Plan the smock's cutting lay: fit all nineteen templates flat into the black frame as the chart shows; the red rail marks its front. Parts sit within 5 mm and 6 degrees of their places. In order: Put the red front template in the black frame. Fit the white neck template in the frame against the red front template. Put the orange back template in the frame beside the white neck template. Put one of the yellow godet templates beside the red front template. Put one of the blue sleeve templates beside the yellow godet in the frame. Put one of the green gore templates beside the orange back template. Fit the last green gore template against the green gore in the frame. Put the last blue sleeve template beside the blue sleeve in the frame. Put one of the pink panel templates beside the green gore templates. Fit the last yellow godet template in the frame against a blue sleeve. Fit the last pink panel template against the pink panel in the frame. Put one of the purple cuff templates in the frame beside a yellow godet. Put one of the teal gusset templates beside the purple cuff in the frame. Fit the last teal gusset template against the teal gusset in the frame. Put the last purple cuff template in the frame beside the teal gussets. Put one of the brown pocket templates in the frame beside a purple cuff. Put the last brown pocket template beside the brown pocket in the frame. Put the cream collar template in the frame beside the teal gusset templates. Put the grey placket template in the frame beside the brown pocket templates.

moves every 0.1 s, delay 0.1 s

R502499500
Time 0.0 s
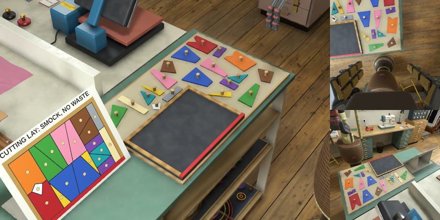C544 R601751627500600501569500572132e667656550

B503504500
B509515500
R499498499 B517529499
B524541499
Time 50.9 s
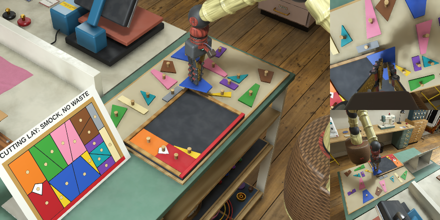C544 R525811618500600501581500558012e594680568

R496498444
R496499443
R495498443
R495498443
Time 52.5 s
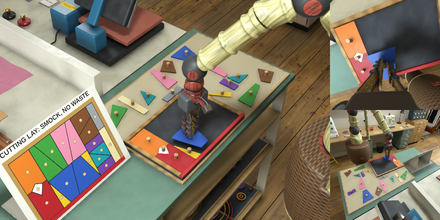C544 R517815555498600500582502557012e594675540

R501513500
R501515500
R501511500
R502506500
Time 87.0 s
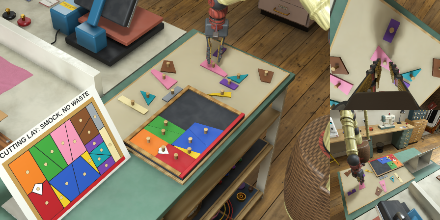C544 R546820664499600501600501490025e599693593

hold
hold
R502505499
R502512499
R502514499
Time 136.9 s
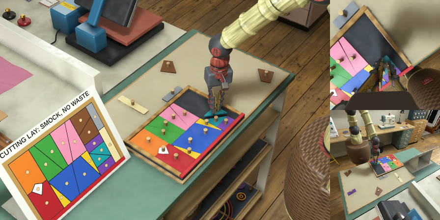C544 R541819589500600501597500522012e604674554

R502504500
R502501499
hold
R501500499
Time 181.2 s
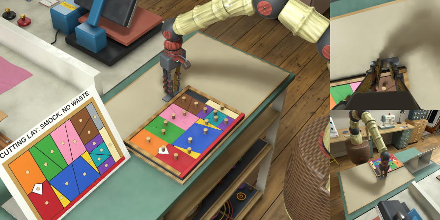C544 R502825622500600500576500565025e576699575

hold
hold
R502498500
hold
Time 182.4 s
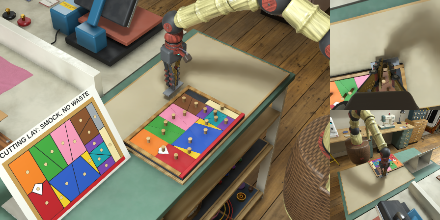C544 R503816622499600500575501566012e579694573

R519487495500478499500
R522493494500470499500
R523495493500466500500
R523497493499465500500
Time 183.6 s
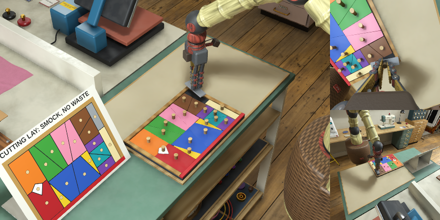C544 R524813615501600500452500588012e593682567

R506504499500484500500
R503501500500492500500
hold
hold
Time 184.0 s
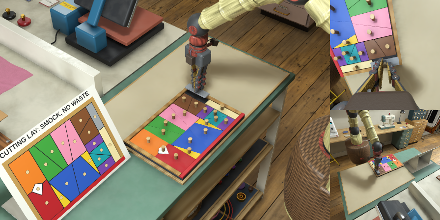C544 R525815615501600501435500576012e593682567

hold
R502505500500500501500
R502512501
R502515501500500501500
R501511501
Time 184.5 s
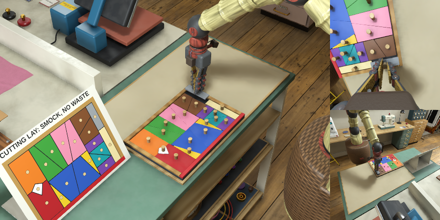C544 R525818615501600500435500576012e592683568

R501506499
R502503499
R502501498
R503500498
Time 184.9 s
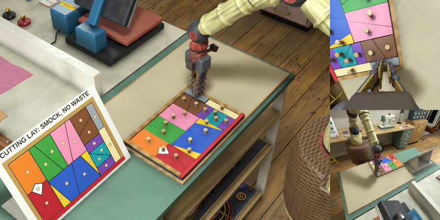C544 R525821615500600501435500576012e591685568

R502500498
R501501500
hold
hold
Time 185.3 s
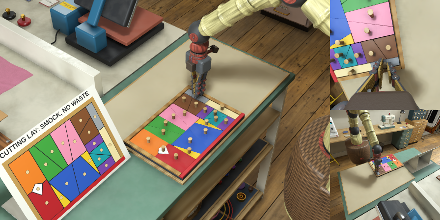C544 R525822614500600501435499576012e591685568

hold
hold
R502498500500500500512
hold
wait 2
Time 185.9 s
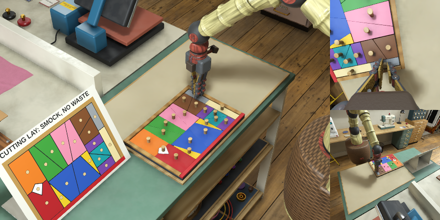C544 R525823614500600501435500576012e590685569

hold
hold
hold
hold
R502491500
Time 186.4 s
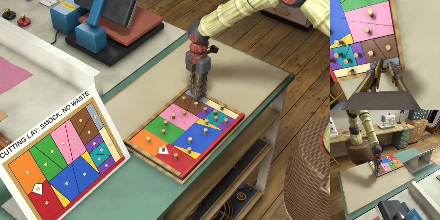C544 R525823614500600501435500576025e590685569

R501477500
R501460498501500501540
R503448494500500500540
R505445485500500500540
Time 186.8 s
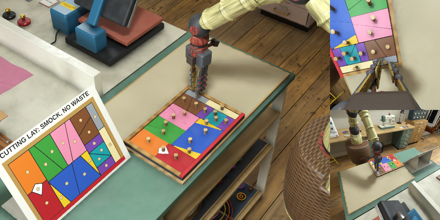C544 R526812614500600501435499576025e594681566

R505448475500500500540
R507459463500500500540
R509470454499500499540
R510482454499500499540
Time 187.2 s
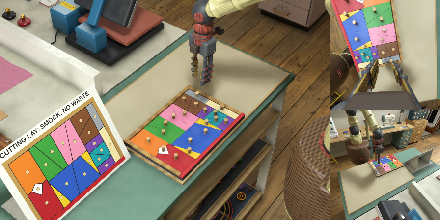C544 R527793602499600502435498576047e604671556

R508491463499500499540
R506497476499500500540
R503499489499500500540
R502499498499500500540
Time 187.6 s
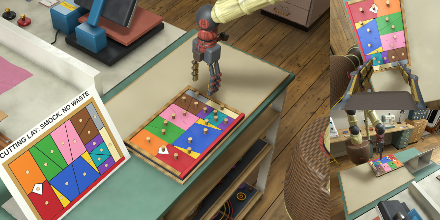C544 R530790588500600502435498576082e610667548

R501498500499500500540
R501498500500500500537
hold
R502498500500500500500
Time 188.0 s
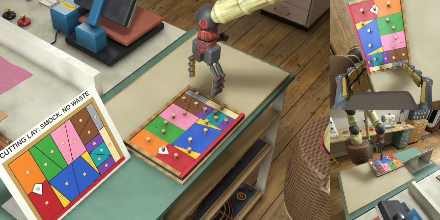C544 R529790588500600501435499576117e610667548

R502499500
hold
hold
hold
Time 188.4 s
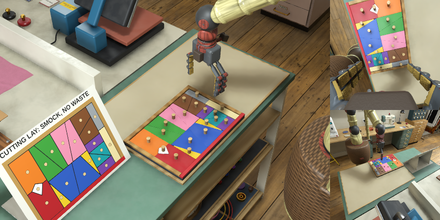C544 R530790588500600501435499576132e610667548

hold
hold
hold
hold
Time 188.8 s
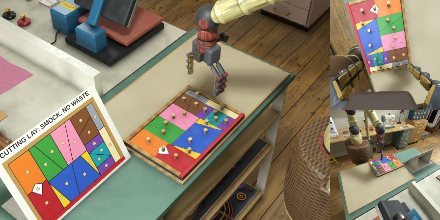C544 R530790588500600501435499576132e610667548

hold
hold
hold
hold
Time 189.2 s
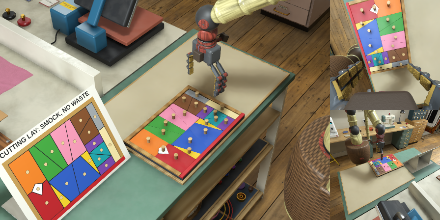C544 R530790588500600501435499576132e610667548

done
